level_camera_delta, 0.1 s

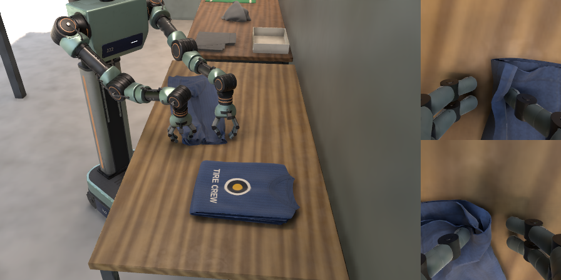R -118 904 1290, -1 97 23, -99 1 -12, 40, tips 0 -32 147, 12 24 146, -12 25 147. L 69 905 1313, 2 99 -15, -99 0 -13, 28, tips 0 23 145, 12 -23 146, -12 -22 146. Base. Camera 924, 0 58 82, 100 0 0

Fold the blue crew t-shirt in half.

R500503500500500500467t500525492i500486496m500485496 L499504500500500500487t500491497i500507498m500507498 B500500500
